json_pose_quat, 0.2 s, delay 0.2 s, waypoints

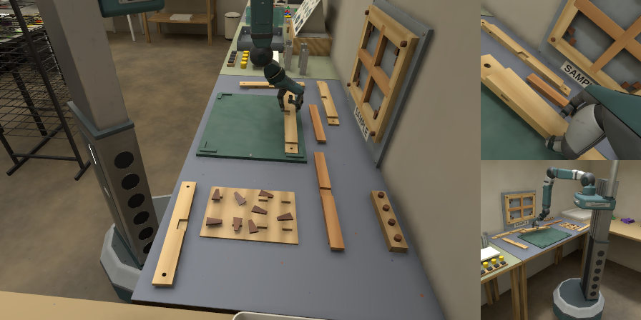R 473 -303 856, 7 7 -100, 70 -72 0, 19, tips 15 24 124, 15 71 125, 6 45 63. Base. Camera -294 -914 1366, 52 60 -62, 76 -65 1
{"arm": {"position": [0.473, -0.303, 0.856], "rotation": [0.016, -0.926, -0.375, -0.046], "gripper": 0.019, "thumb": [0.015, 0.024, 0.124], "index": [0.015, 0.071, 0.125], "middle": [0.006, 0.045, 0.063]}, "base": [0.000, 0.000, 0.000]}

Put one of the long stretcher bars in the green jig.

{"arm": {"position": [0.473, -0.303, 0.838], "rotation": [0.018, -0.925, -0.377, -0.043], "gripper": 0.004, "thumb": [0.021, 0.069, 0.103], "index": [0.024, 0.023, 0.098], "middle": [0.006, 0.045, 0.062]}, "base": [0.000, 0.000, -0.001]}
